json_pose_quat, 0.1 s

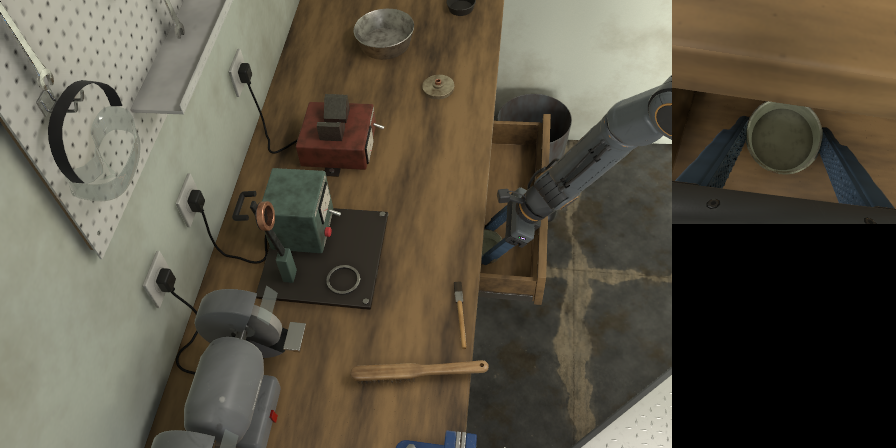R 672 208 25, 37 38 -85, 71 -71 0, 79. Camera -90 925 1510, 56 -25 -79, -56 -82 -14
{"arm": {"position": [0.672, 0.208, 0.025], "rotation": [0.106, -0.888, -0.368, -0.254], "gripper": 0.079}}

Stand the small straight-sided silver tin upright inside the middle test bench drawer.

{"arm": {"position": [0.672, 0.208, 0.024], "gripper": 0.108}}
